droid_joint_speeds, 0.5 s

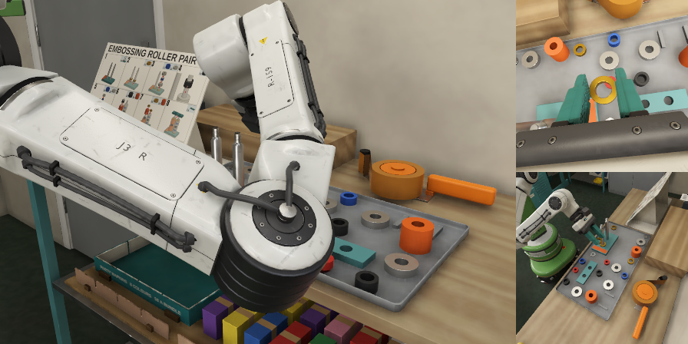R joints 65 64 -71 129 -131 86 39, 814 1 179, 69 13 -71, 18 -98 0, 35. Torso joints 405. Camera 247 -585 432, 60 71 -37, 76 -64 0

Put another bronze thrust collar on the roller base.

[-1.00, 0.78, -0.22, -0.06, 0.15, 0.94, 1.98, 0.75, 0.002]
